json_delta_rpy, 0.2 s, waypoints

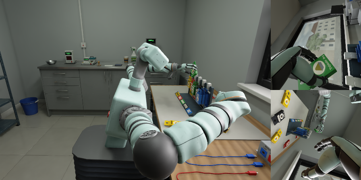R 484 -196 281, 81 41 -42, -35 91 21, 65, tips 13 0 104, 18 78 105, 3 78 105. L 495 334 295, 93 -3 -35, -22 74 -64, 51, tips 12 -8 104, 17 -71 105, 4 -71 105. Base. Camera 113 -784 538, -2 94 -33, 100 2 0

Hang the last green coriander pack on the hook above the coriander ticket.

{"right": {"position": {"x": -0.2, "y": -1.1, "z": -0.6}, "rotation": {"roll": -0.1, "pitch": -0.1, "yaw": -0.1}, "thumb": {"thumb_x": 0.1, "thumb_y": -0.5, "thumb_z": 0.0}, "index": {"index_x": 0.0, "index_y": 0.2, "index_z": 0.0}, "middle": {"middle_x": 0.0, "middle_y": 0.2, "middle_z": 0.0}}, "left": {"position": {"x": -24.5, "y": 45.2, "z": -41.8}, "rotation": {"roll": 15.2, "pitch": -6.3, "yaw": -1.3}, "grip": 0.45, "thumb": {"thumb_x": 0.2, "thumb_y": -13.0, "thumb_z": -1.0}, "index": {"index_x": 0.5, "index_y": 8.3, "index_z": 0.1}, "middle": {"middle_x": 0.1, "middle_y": 3.4, "middle_z": -0.5}}, "base": {"forward": 0.2, "left": -0.6, "turn_left": 0.0}}
